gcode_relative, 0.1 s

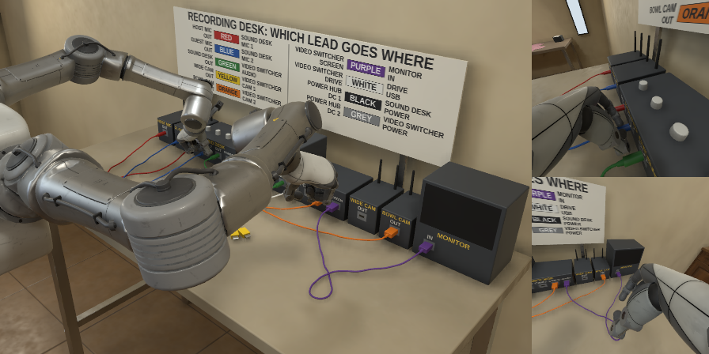R 500 -444 1092, 27 33 -91, 77 -64 0, 10, tips 17 32 122, 18 69 124, 7 47 80, -11 43 71. L 772 194 899, 43 -6 -90, 3 -100 9, 0, tips 18 -40 122, 19 -61 123, 7 -49 68, -11 -46 60. Base. Camera -236 -1012 1609, 65 61 -45, 68 -73 0

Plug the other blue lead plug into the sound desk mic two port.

T1 G91 G1 X0.0 Y0.0 Z0.0 A0.0 B0.0 C0.0 S9.8
T2 G91 G1 X1.6 Y0.5 Z-0.3
